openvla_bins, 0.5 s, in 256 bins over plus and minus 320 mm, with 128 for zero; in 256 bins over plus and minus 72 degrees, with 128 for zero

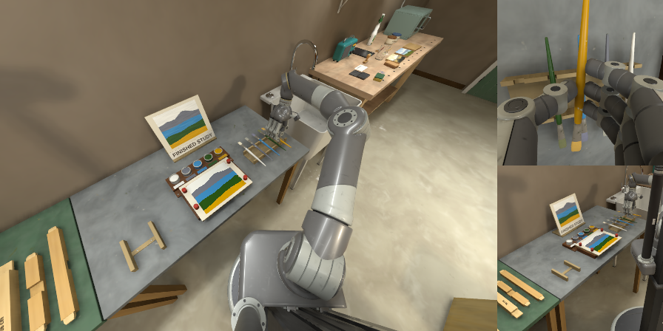R 157 -167 929, -13 79 60, -79 29 -55, 5, tips 0 -15 175, 30 13 178, 0 14 178, -30 13 178. Base. Camera 778, 0 -58 -81

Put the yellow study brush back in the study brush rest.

139 111 159 150 128 119 0 128 128 128 128 128 128 128 128 128 128 128 128 128 128 128
